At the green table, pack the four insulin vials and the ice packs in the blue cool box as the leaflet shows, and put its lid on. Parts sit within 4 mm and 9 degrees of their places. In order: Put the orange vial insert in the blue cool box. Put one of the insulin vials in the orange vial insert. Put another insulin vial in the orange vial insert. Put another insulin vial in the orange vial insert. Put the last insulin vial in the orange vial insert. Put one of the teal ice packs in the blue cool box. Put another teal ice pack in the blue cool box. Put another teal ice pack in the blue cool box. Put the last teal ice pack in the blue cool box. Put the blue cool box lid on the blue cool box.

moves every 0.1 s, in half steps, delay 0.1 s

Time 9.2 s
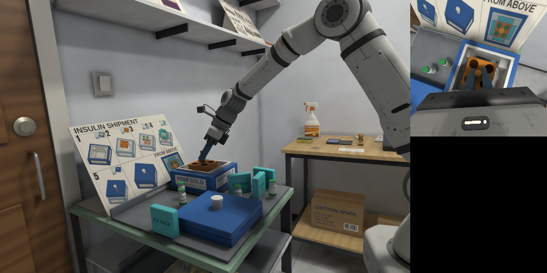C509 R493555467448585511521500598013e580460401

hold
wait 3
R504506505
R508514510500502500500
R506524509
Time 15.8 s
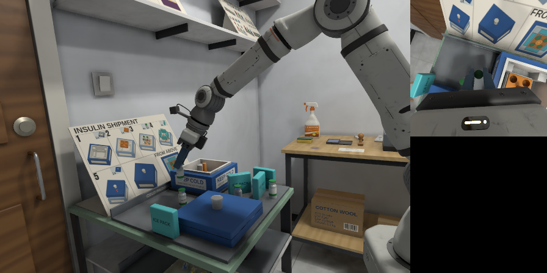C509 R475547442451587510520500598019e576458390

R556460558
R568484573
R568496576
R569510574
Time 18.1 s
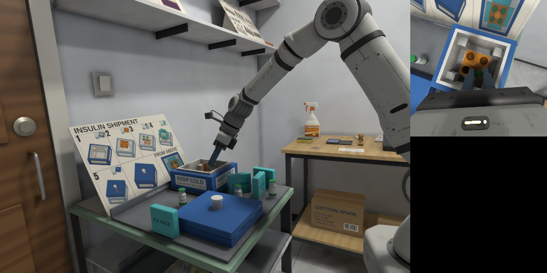C509 R501562469451587510520500598019e580461404

hold
R500504500
hold
R500504500500500500510
R500504500500500500508
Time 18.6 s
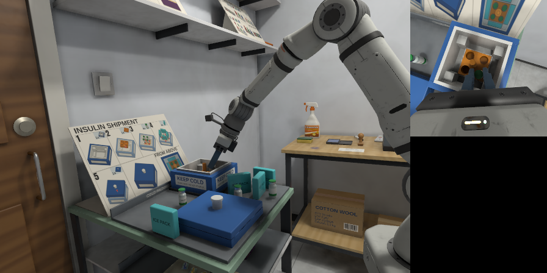C509 R501562469451586510520500598019e580461404

hold
hold
R500494500
R500478500
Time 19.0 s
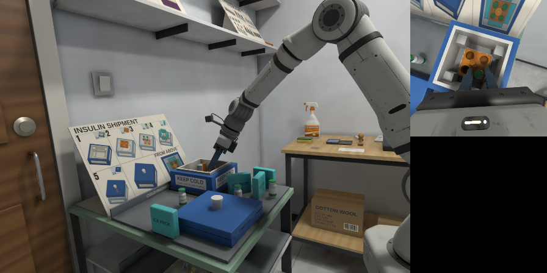C509 R501563469451586510520500598027e580461404

R503460495
R516452467499496497500
R527458437499492494505
R537474415499490494500
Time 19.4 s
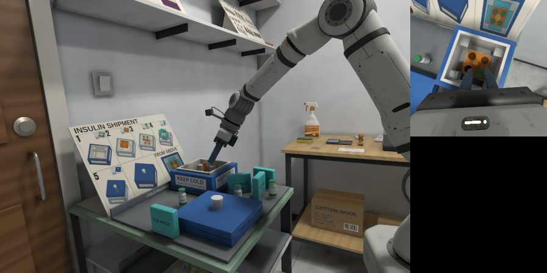C509 R503555465452587509518500598027e586457397

R543490404499490494508
R543498400499490494500
R545502398499490494500
R543514400499492494500
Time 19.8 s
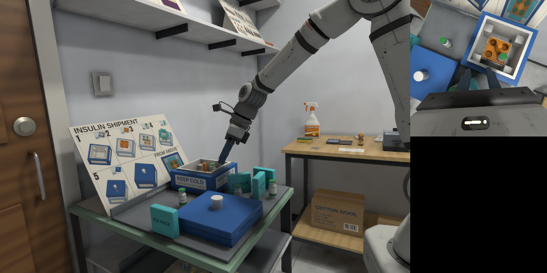C509 R512553444454589505511500599035e596451384

R540524409499494497500
R531530432499496497500
R519530458498498499503
R510520480
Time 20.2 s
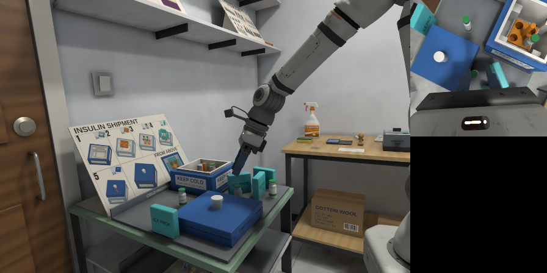C509 R520558427456590504508499600035e602449377

hold
hold
hold
hold
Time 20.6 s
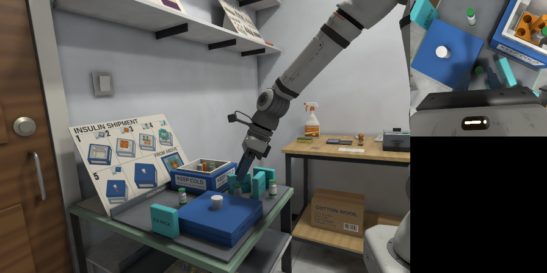C509 R520560425456590503507500600038e602449377

R500516500
R498532499501500498494
R498540499
R500536500
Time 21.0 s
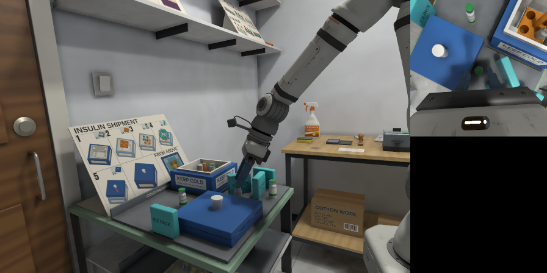C509 R520565425457590504507500600032e598450379

R502522501
hold
hold
R500500500500500500468
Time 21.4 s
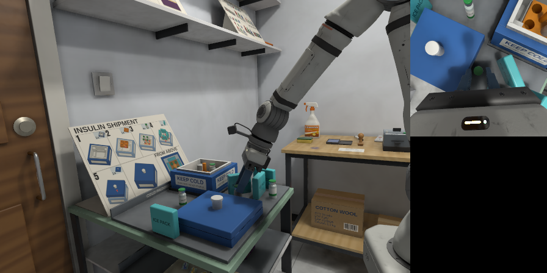C509 R520568425457590504507500600032e597451381

hold
hold
hold
R501496498
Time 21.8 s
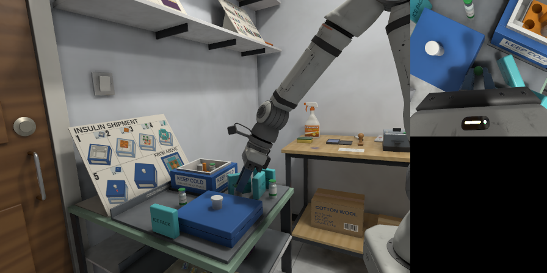C509 R520568426457590504507500600019e596451381

R500480500
R500458500500504500500
R498430503499512502500
R494410510499518502500
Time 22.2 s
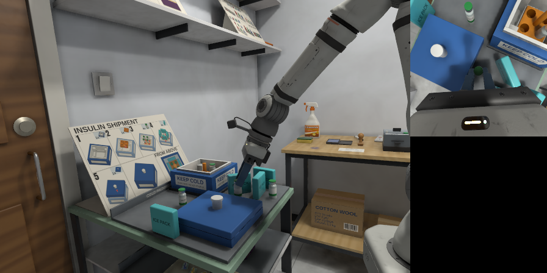C509 R520560426456590505511500599019e602449376

R480410532500522500500
R463426555500522500500
R449456574500522500500
R442482586500522500500
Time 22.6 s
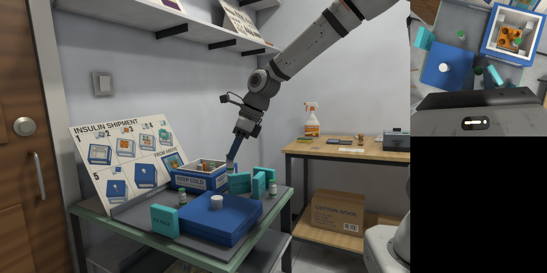C509 R513544436458590512527500596019e601449377

R437498590500524500500
R441510588502522501500
R447530578502518501500
R455550564502514501500
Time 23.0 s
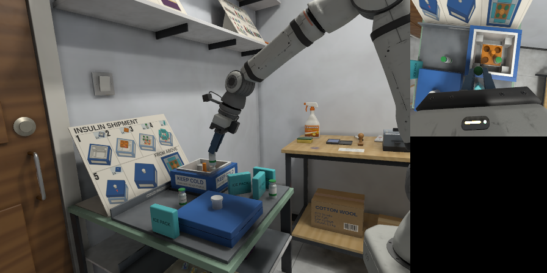C509 R501546455461590518542500591019e587454389

R472556541
R489546517
R501526503
hold
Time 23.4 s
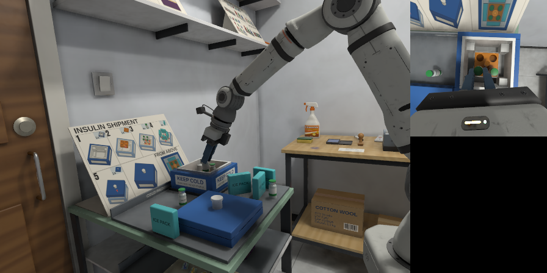C509 R497556460461590520545500589019e581458395

hold
hold
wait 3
R500508500
R500518500500502500500
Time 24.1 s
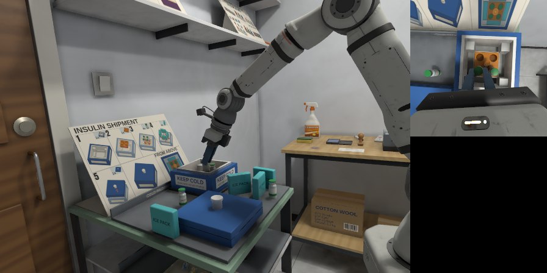C509 R497557460461590520545500589019e580458395

R500524500
R501524498
R501526498
R500524500
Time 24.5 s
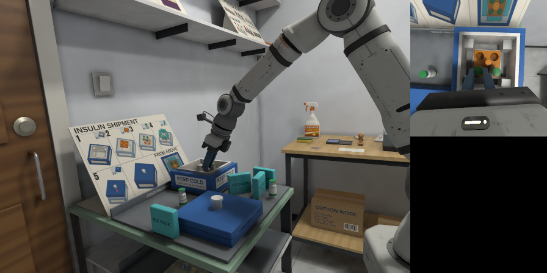C509 R497562460461590520546500589019e578459397

R500514500
hold
hold
R502508501498500499510
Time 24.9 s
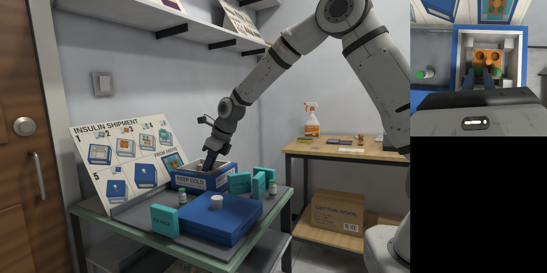C509 R497563460461590521546500589019e578459397

R502508501498500499508
hold
hold
R501494498
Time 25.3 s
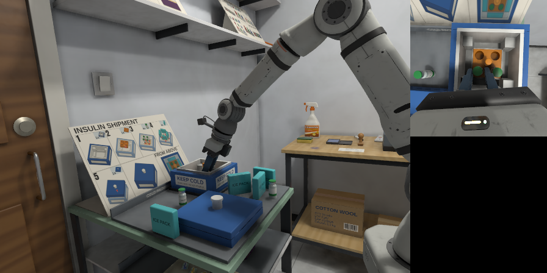C509 R497564460461590520546500589027e578460398

R500480500
R504464498
R529454483498500496500
R558456468496500491503
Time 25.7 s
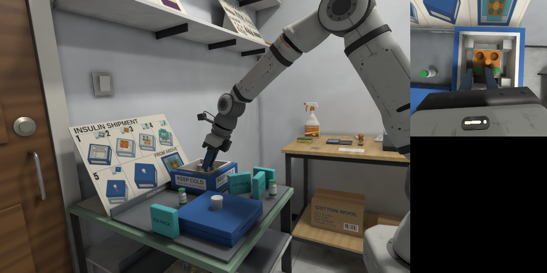C509 R500558459462590519546500589027e582457395

R577468456495500490500
R586482450493498489506
R591494448494498487500
R591500448494500487503
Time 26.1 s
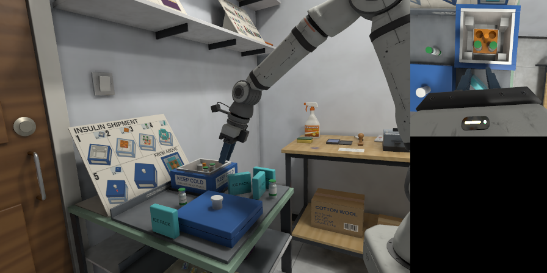C509 R517553449469594516545500589033e594452385

R591502448494500487500
R591506448493500489500
R590514450495500490500
R582522455495500492500
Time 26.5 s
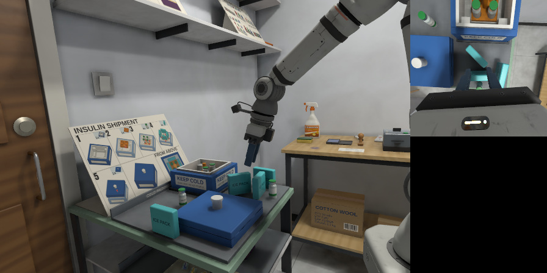C509 R537554438476596512545500589036e606449375

R562524465
R538524477499500497500
R518516490
hold
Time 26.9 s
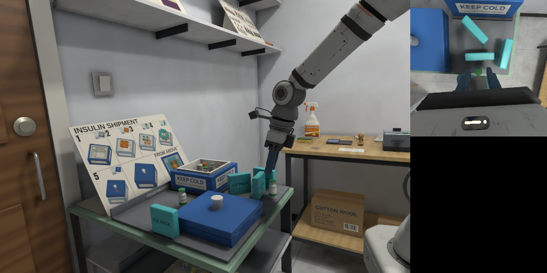C509 R546559432478597511545500589036e610449370

hold
hold
hold
R501518498
R502534497500500500496
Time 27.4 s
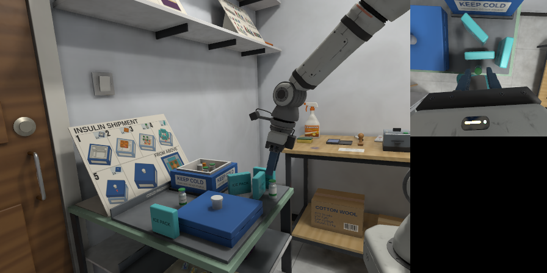C509 R546560432478597511545500589036e609449371

R501542498
R501540498
R500524500
R500508500
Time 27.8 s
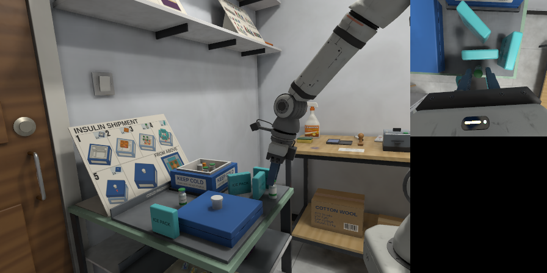C509 R546568432479597511545500589032e606449375

hold
R500500500500500500468
R500500500
hold
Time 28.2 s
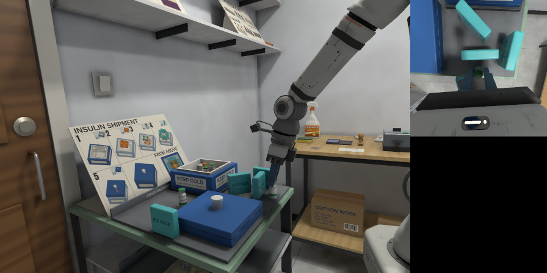C509 R546568432478597511545500589020e605449375

hold
R500496500
R500480500
R500458500
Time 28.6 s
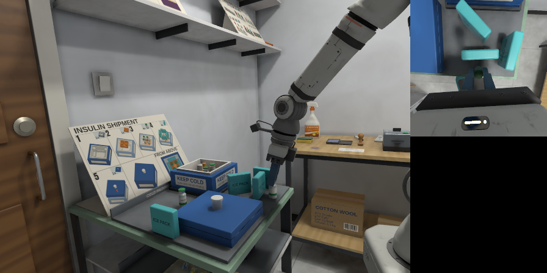C509 R546567432478597511545500589019e606449374

R500428500
R496406502
R484402511
R467410527
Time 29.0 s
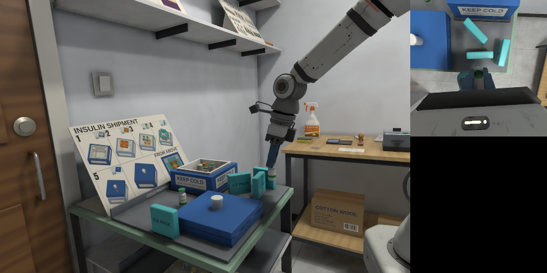C509 R545549433478597511545500589019e614448367

R445438546
R428466559
R418488567
R416498568
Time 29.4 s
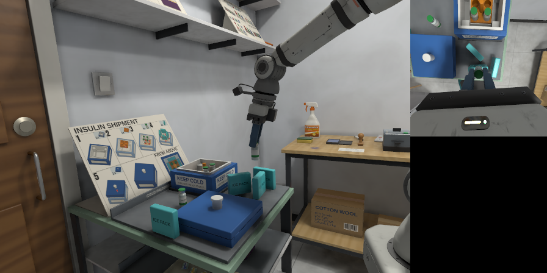C509 R531539444479597511545500589019e604449376

R416500568
R416500568
R417502569
R417504569
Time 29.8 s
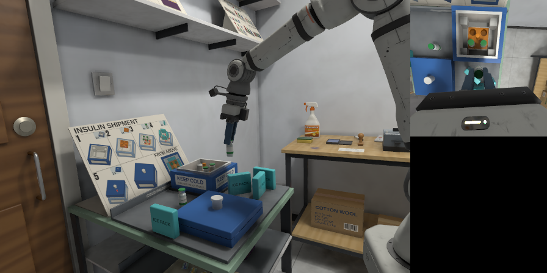C509 R513539459479597511545500589019e588454391

R417508569
R420518564
R435546551
R452568539
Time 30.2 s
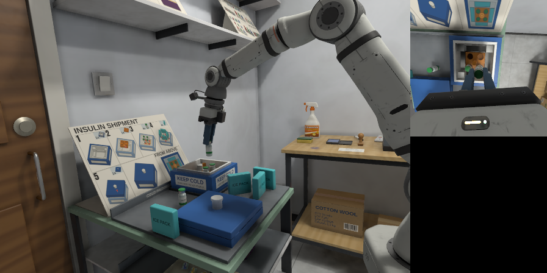C509 R497544472479597511545500589019e574464404

R475568522
R491552506
R500526500
hold
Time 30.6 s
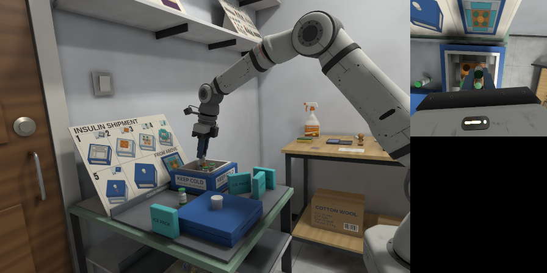C509 R493555475479597511545500589019e569468408

hold
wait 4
R500508500
R502518501
R502524501
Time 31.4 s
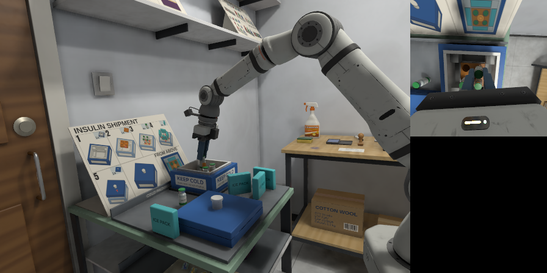C509 R493557476479597511545500589019e569468409

R501526498
R501526498
R500522500
R500512500
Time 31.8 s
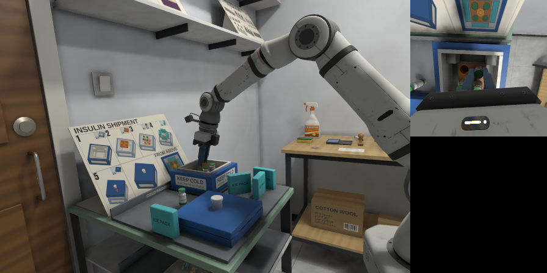C509 R493563475479597511545500589019e567470410

R500504500
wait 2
R500504500498500499510
R500504500498500499508
hold
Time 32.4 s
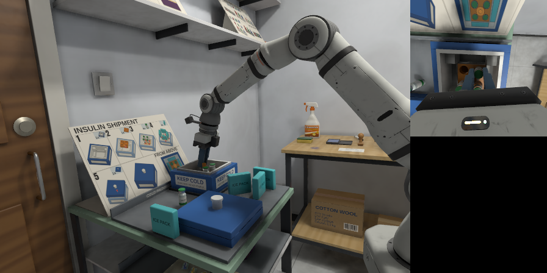C509 R493563476479597511545500589019e567470410

hold
R501488498
R499468497
R494454482502494504500
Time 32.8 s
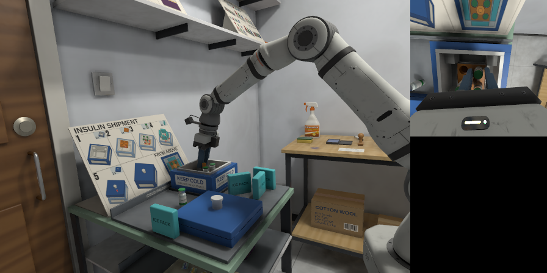C509 R493562475479597510545500589027e568469409

R485450456505482510500
R478456430506472513500
R475464416505468515500
R472476412504466517505
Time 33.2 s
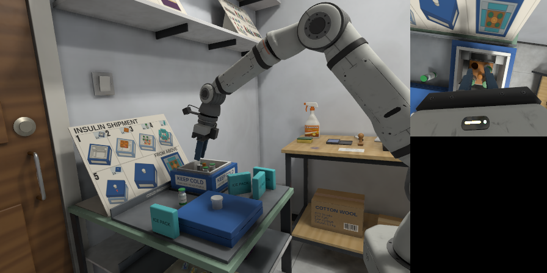C509 R490552464470595510532500595027e573463400

R473484410503466518500
R472494409503468518509
R472504409501468517500
R473516410500472514500
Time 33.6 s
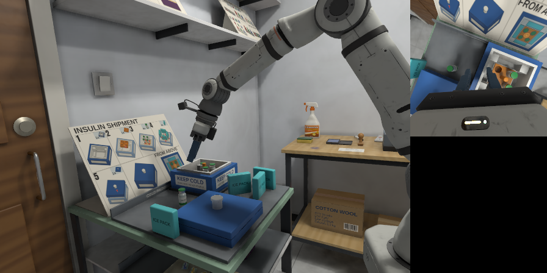C509 R484550445456590504508499600037e577458392

R476532414498480511500
R480540426499488506500
R485540448
R493528470
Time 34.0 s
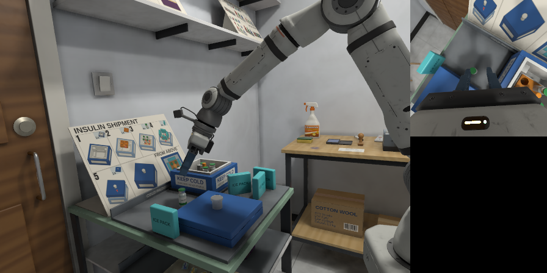C509 R479557428450587497494500600037e575458389

R497512489
R501502498
hold
hold
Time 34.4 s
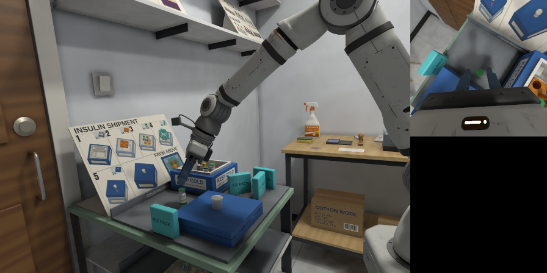C509 R478559426450587497494500600037e575458389

hold
R499516502
R498534503500500500495
R498544503
R500540500
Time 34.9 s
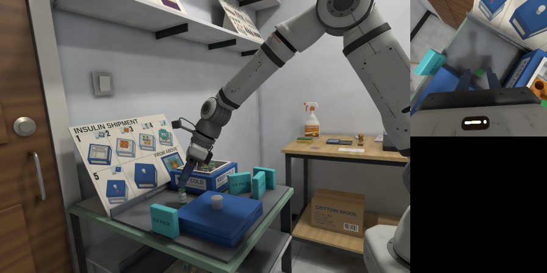C509 R478564426450587497494500600036e572460390

R503522499
R502508501
hold
R500500500500500500468
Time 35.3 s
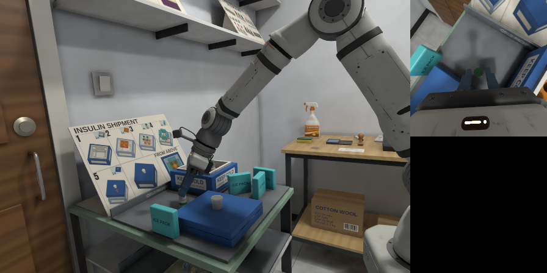C509 R478568426450587497494500600032e571461391

hold
hold
hold
R500496500
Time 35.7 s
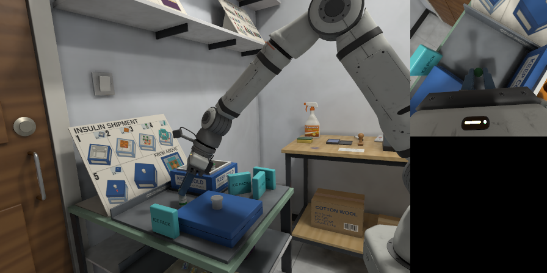C509 R478568426450587497494500600020e571461391

R500480500
R500456500
R501428503
R501410510
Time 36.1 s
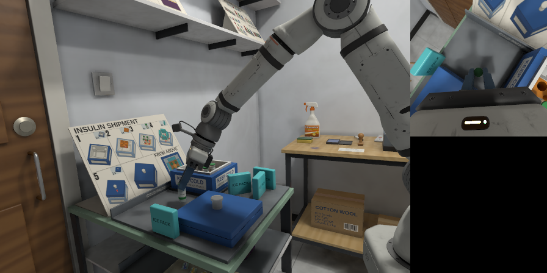C509 R478559426450587497494500600019e574458389

R508410533
R514424561
R520454585
R523480599
